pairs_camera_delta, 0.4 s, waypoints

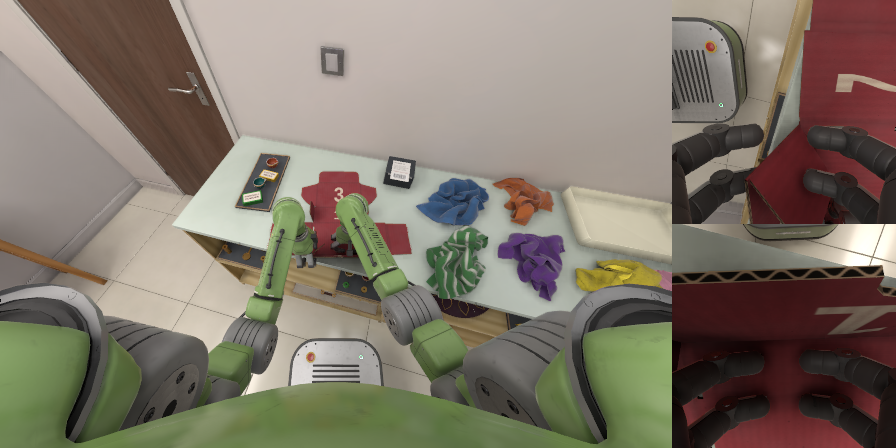R 47 91 852, 0 53 85, -100 -1 1, 23, tips 18 -21 128, 18 19 128, -18 18 128, -18 -19 128. L -90 109 792, 13 53 84, 2 -84 54, 30, tips 18 24 130, 18 -22 130, -18 -22 130, -18 23 130. Base. Head 0 57. Camera 764, 0 -54 -84

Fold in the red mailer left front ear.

R: position x=+1 y=+8 z=+7 rotation rx=-0.5 ry=+0.0 rz=+0.1 grip=+6 thumb thumb_x=+0 thumb_y=-1 thumb_z=+2 index index_x=+0 index_y=+3 index_z=+2 middle middle_x=+0 middle_y=+4 middle_z=+3 ring ring_x=+0 ring_y=-3 ring_z=+2 | L: position x=+23 y=+6 z=-3 rotation rx=-0.1 ry=+0.1 rz=+0.0 grip=-12 thumb thumb_x=+0 thumb_y=-5 thumb_z=+0 index index_x=+0 index_y=+8 index_z=+0 middle middle_x=+0 middle_y=+8 middle_z=+0 ring ring_x=+0 ring_y=+2 ring_z=+0 | base forward=+0 left=+0 turn_left=+0.0 | head pan=-0.1 tilt=+0.0
